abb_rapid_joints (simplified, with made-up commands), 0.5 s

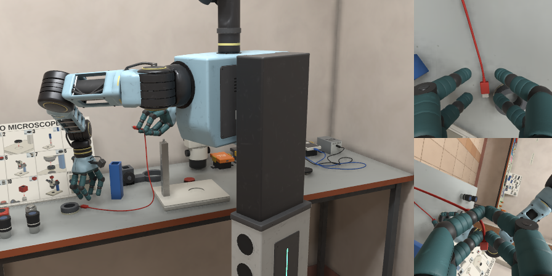R joints 10 10 -29 127 62 -78 -43, 353 85 280, 4 92 -40, -10 40 91, 0, tips 19 -3 132, 19 8 132, -19 9 131, -19 -7 131. L joints 90 36 -123 80 101 -59 -34, 501 223 56, -8 -3 -100, -29 96 0, 28, tips 19 22 131, 19 -22 131, -19 -22 131, -19 22 131. Torso joints 749. Base. Camera -799 861 607, 72 -65 -25, -68 -74 -1
T_ROB_R: MoveAbsJ [10.2,10.0,-29.1,127.1,62.5,-77.6,-42.8], v10, fine, tool0;
T_ROB_R: g_MoveTo 0.0;
T_ROB_R: Set_thumb [18.7,-2.9,131.7];
T_ROB_R: Set_index [18.6,7.7,132.2];
T_ROB_R: Set_middle [-18.6,9.3,131.0];
T_ROB_R: Set_ring [-18.6,-7.0,131.0];
T_ROB_L: MoveAbsJ [89.6,36.0,-123.5,79.6,101.2,-59.1,-34.0], v10, fine, tool0;
T_ROB_L: g_MoveTo 27.8;
T_ROB_L: Set_thumb [18.7,21.8,131.1];
T_ROB_L: Set_index [18.6,-22.2,131.2];
T_ROB_L: Set_middle [-18.6,-21.7,131.2];
T_ROB_L: Set_ring [-18.6,21.9,130.8];
Set_torso [749.2];
Set_base [0.0,0.0,0.0];

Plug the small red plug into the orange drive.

T_ROB_R: Set_thumb [18.7,9.1,125.4];
T_ROB_R: Set_index [18.6,-10.3,122.8];
T_ROB_R: Set_middle [-18.6,-6.0,124.1];
T_ROB_R: Set_ring [-18.6,8.5,123.2];
T_ROB_L: g_MoveTo 27.7;
T_ROB_L: Set_thumb [18.7,22.7,131.0];
T_ROB_L: Set_index [18.6,-22.9,130.7];
T_ROB_L: Set_middle [-18.6,-21.8,131.2];
T_ROB_L: Set_ring [-18.6,22.0,130.7];
Set_base [0.0,-0.1,0.0];
